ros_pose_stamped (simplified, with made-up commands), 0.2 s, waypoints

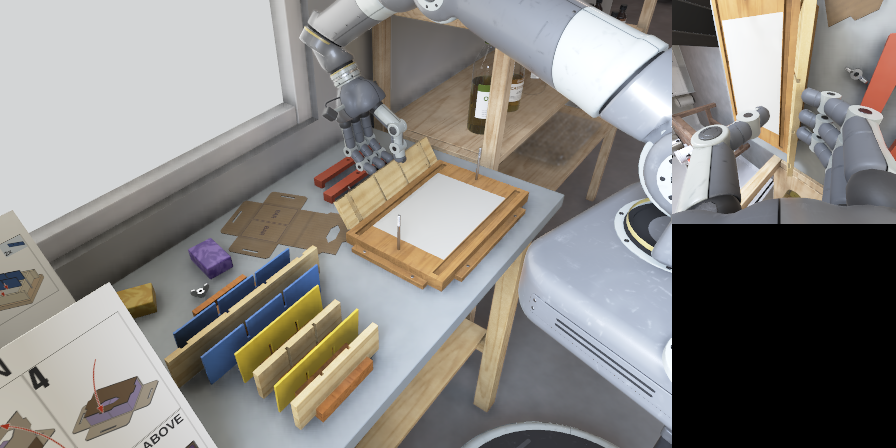R 631 -6 100, -55 -15 -82, 79 22 -57, 40, tips 0 -32 175, 30 31 178, 0 31 178, -30 31 178. Camera -114 569 675, 67 -39 -62, -55 -84 -6
pose: {position: {x: 0.6314, y: -0.0055, z: 0.0997}, orientation: {x: -0.580, y: -0.758, z: 0.236, w: 0.182}}
gripper: {position: 0.0398}
thumb: {thumb_x: 0.0000, thumb_y: -0.0320, thumb_z: 0.1754}
index: {index_x: 0.0303, index_y: 0.0311, index_z: 0.1780}
middle: {middle_x: 0.0000, middle_y: 0.0311, middle_z: 0.1779}
ring: {ring_x: -0.0303, ring_y: 0.0311, ring_z: 0.1779}

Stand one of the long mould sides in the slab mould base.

pose: {position: {x: 0.6254, y: -0.0069, z: 0.1012}, orientation: {x: -0.578, y: -0.754, z: 0.247, w: 0.190}}
gripper: {position: 0.0409}
thumb: {thumb_x: 0.0000, thumb_y: -0.0332, thumb_z: 0.1756}
index: {index_x: 0.0303, index_y: 0.0310, index_z: 0.1786}
middle: {middle_x: 0.0000, middle_y: 0.0310, middle_z: 0.1785}
ring: {ring_x: -0.0303, ring_y: 0.0311, ring_z: 0.1784}
